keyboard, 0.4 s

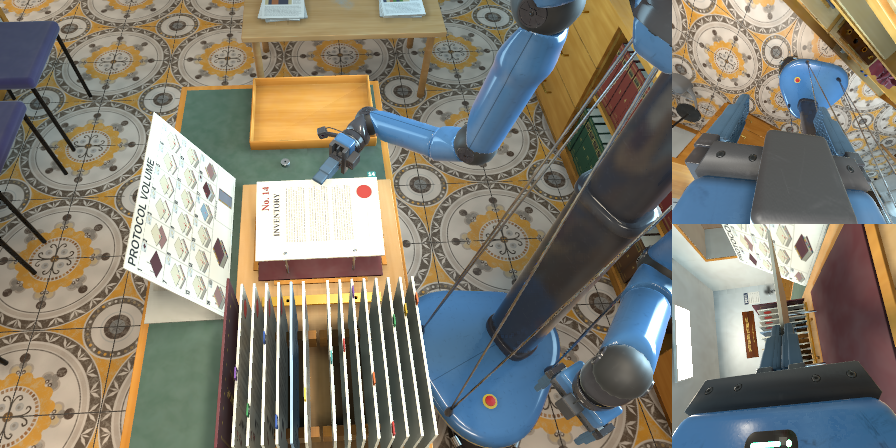R -34 972 785, -57 10 -82, -1 99 13, 5. L 416 938 227, 0 100 0, -48 0 88, 94. Base. Camera 1105, 1 83 56, 100 -1 0

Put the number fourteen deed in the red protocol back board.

R> f39 s1 i2 x5
